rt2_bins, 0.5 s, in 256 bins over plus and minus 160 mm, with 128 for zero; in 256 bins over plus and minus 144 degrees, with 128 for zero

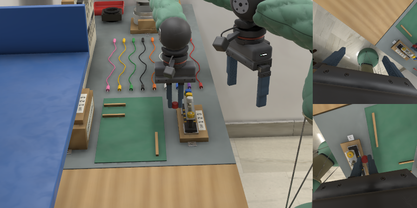R 666 -71 102, 1 0 -100, 92 -39 1, 18. L 631 225 266, 0 0 -100, 0 -100 0, 110. Camera 1232 1107 790, -35 -81 -47, -91 41 -2

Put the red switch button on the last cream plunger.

0 95 129 135 128 128 128 229 128 128 128 128 128 128 0
